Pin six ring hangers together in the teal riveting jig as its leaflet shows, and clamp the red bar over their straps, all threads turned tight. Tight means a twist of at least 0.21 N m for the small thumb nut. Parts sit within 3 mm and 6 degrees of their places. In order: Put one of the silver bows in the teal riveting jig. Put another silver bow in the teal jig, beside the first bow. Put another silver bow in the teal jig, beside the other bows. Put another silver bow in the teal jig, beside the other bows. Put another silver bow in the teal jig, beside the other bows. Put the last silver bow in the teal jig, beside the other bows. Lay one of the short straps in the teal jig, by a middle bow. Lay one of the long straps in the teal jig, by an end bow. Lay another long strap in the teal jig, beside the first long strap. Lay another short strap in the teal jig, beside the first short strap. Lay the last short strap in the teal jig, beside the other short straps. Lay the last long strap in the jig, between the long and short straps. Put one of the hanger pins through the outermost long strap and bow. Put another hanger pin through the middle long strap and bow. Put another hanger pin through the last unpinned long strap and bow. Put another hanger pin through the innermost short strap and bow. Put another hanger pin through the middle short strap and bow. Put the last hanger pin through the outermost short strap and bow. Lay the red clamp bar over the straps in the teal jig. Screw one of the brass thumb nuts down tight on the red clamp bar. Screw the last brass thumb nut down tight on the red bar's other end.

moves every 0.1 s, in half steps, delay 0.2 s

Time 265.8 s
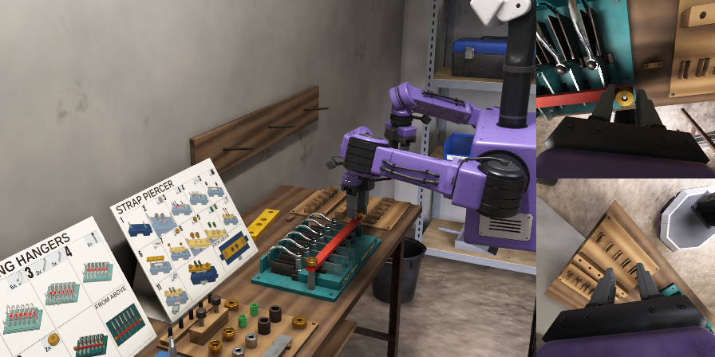C519 R602651716497600505548506412038e682621727 L563673665500600500556500583038e556600583

L500498500500358500500
L500500500500356500500e519460512
L501498498500358500500
L501500498500356500500
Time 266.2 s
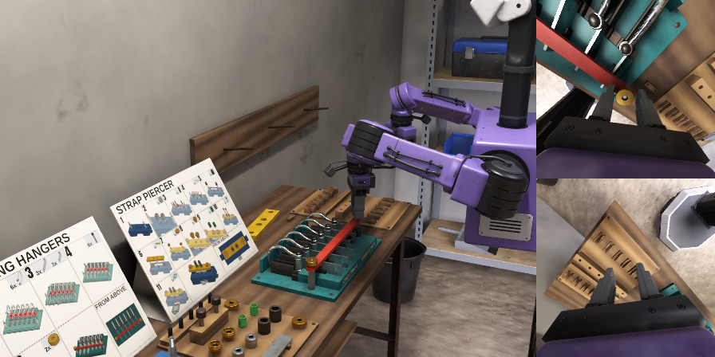C519 R602651716497600505548506412038e682621727 L563673665500600500476500597038e559593585

L501498498500358500500e529458515
L500500500500356500500
L500498500500358500500
L500500500500356500500e535464516
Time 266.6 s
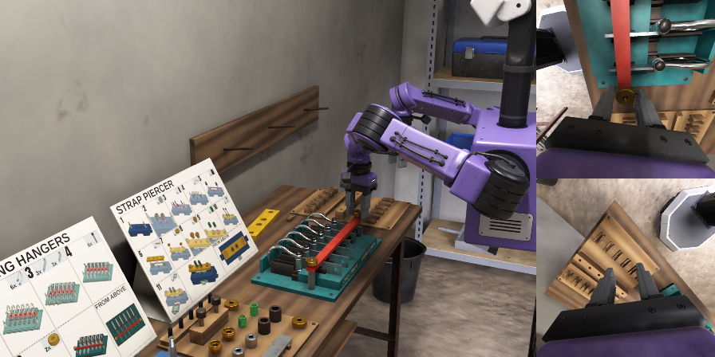C519 R602651716497600505548506412038e682621727 L563673665499600500412500548038e563586588

L500498500500358500500e524476511
L500500500500356500500e509492505
L500500500500358500500e504496501
L498500499500356500500e499500498
